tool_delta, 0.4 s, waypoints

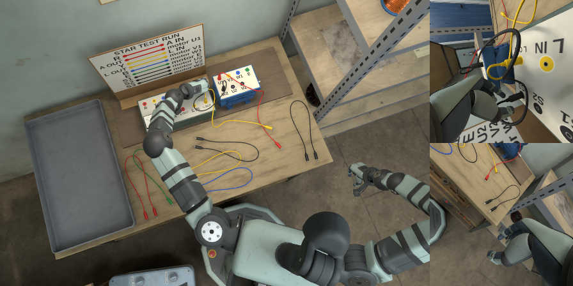R 525 1296 172, 8 94 -32, -26 33 91, 17, tips 13 19 104, 12 60 105, 6 36 62, -8 34 55. L -64 1315 583, -4 71 70, -100 0 -5, 12, tips 13 -22 104, 12 -57 105, 6 -37 62, -9 -34 55. Base. Camera 2268, 0 97 24, 100 0 0

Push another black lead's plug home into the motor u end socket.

R500500500t500500500i500500500m500500500r500501500 L506500490500500500505t500504500i500498500m500500499r500500500 B500500500
